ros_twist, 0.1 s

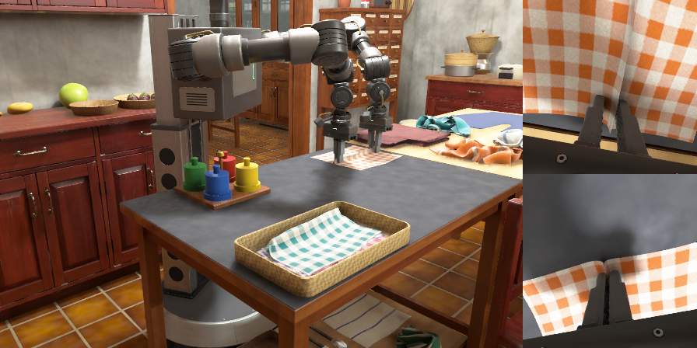R 441 54 13, 0 1 -100, -86 50 0, 2. L 541 223 13, 0 0 -100, -86 51 0, 15. Base. Camera 670 -1391 418, -31 90 -30, 95 33 -1

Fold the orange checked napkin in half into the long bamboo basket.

right_twist: {linear: {x: 0.000, y: 0.000, z: 0.000}, angular: {x: 0.00, y: 0.00, z: 0.00}}
right_gripper: {position: 0.005}
left_twist: {linear: {x: 0.000, y: 0.000, z: 0.000}, angular: {x: 0.00, y: 0.00, z: 0.00}}
left_gripper: {position: 0.013}
cmd_vel: {linear: {x: 0.000, y: 0.000}, angular: {z: 0.00}}
